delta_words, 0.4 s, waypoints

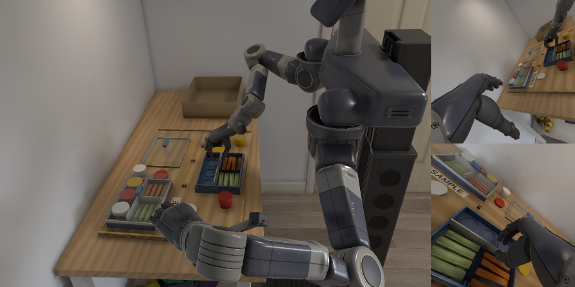R -31 713 1061, -6 100 0, -99 -6 13, 17, tips 15 31 124, 24 63 126, 6 63 125, -10 40 64, -22 40 58. L -101 540 507, -21 91 35, 48 41 -78, 96, tips 15 12 123, 21 -106 124, 4 -106 125, -13 -107 122, -28 -104 102. Base. Camera 788, -3 52 85, 100 6 0

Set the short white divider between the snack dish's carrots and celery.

R left 46 away 145 cw 1 tipright 2 close 1t500500499i500500500m500499500r500500501l501500501 L right 0 B500500500
